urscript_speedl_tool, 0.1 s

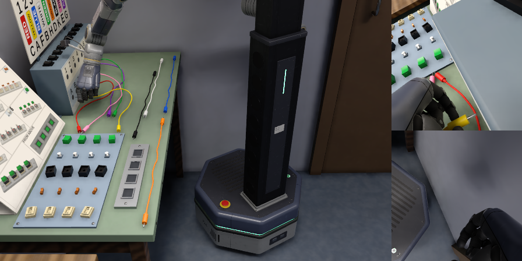R 387 837 1532, 24 86 -44, -41 50 76, 9, tips 18 30 107, 18 65 108, 6 43 74, -10 40 66, -21 39 60. L -438 703 1195, -23 96 15, 4 -14 99, 1, tips 18 -34 106, 18 -56 108, 6 -45 62, -10 -43 55, -22 -42 51. Base. Camera 1531, -2 58 81, 100 4 0

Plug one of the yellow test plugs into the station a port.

speedl(in_tool([0.000, 0.000, 0.000, 0.00, 0.00, 0.00]), a=5) # right
rq_move(230) # right
set_thumb([0.000, 0.000, 0.000]) # right
set_index([0.000, 0.000, 0.000]) # right
set_middle([0.000, 0.000, 0.000]) # right
set_ring([0.000, 0.000, 0.000]) # right
set_little([0.000, 0.000, 0.000]) # right
speedl(in_tool([0.034, 0.006, 0.010, 0.03, 0.01, -0.08]), a=5) # left
rq_move(254) # left
set_thumb([0.000, 0.000, 0.000]) # left
set_index([0.000, 0.000, 0.000]) # left
set_middle([0.000, 0.000, 0.000]) # left
set_ring([0.000, 0.000, 0.000]) # left
set_little([0.000, 0.000, 0.000]) # left
set_base([0.000, 0.000, 0.00])
